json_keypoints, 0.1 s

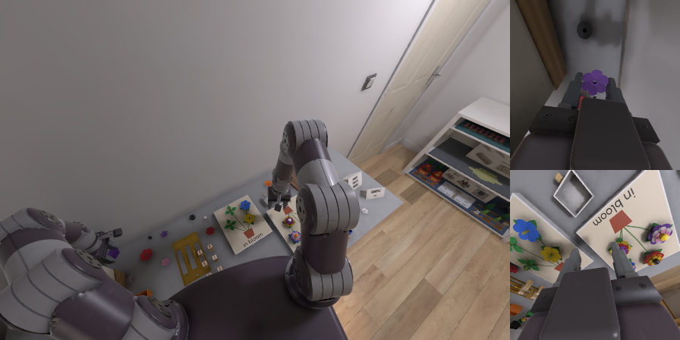R 392 -246 111, -1 0 -100, -28 -96 0, 58. L 403 477 66, 1 1 -100, 100 0 1, 45. Base. Head -17 50. Camera 17 -21 872, 61 -19 -76, -30 -96 0
{"right": {"points": [392.7, -245.6, 231.4, 402.6, -208.2, 111.3, 380.6, -283.0, 111.5]}, "left": {"points": [401.9, 476.7, 186.1, 435.5, 477.5, 66.4, 370.1, 477.4, 65.9]}, "base": [0.0, 0.0, 0.000], "head": [-0.300, 0.869]}

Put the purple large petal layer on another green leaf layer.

{"right": {"points": [392.2, -246.0, 231.4, 402.4, -208.5, 111.4, 380.3, -283.4, 111.5]}, "left": {"points": [402.9, 441.9, 218.6, 436.1, 442.3, 98.8, 371.1, 442.5, 98.4]}, "base": [-0.1, 0.0, 0.000], "head": [-0.298, 0.869]}
